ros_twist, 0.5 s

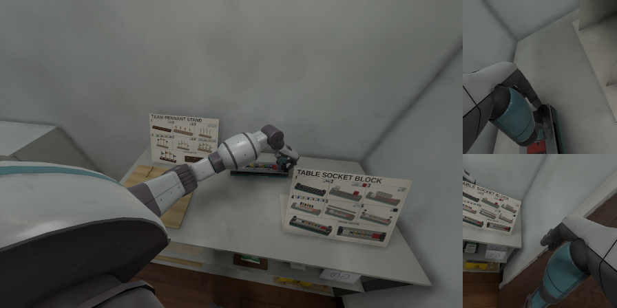R 151 -499 588, 0 0 -100, 100 0 0, 119, tips 21 -14 152, 30 130 154, 6 130 154. L 755 119 76, -1 2 -100, -69 72 3, 19, tips 22 -32 153, 22 -88 155, 8 -54 93. Base. Head 34 44. Camera 125 46 730, 59 40 -70, 56 -83 0

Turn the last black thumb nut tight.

right_twist: {linear: {x: 0.000, y: 0.000, z: 0.000}, angular: {x: 0.00, y: 0.00, z: 0.00}}
right_gripper: {position: 0.119}
right_thumb: {thumb_x: 0.000, thumb_y: 0.000, thumb_z: 0.000}
right_index: {index_x: 0.000, index_y: 0.000, index_z: 0.000}
right_middle: {middle_x: 0.000, middle_y: 0.000, middle_z: 0.000}
left_twist: {linear: {x: -0.065, y: 0.033, z: -0.001}, angular: {x: 0.00, y: 0.00, z: 0.00}}
left_gripper: {position: 0.016}
left_thumb: {thumb_x: 0.000, thumb_y: 0.000, thumb_z: 0.000}
left_index: {index_x: 0.001, index_y: 0.005, index_z: 0.000}
left_middle: {middle_x: 0.000, middle_y: 0.000, middle_z: 0.000}
cmd_vel: {linear: {x: 0.000, y: 0.000}, angular: {z: -0.002}}
head: {pan: 0.00, tilt: 0.00}
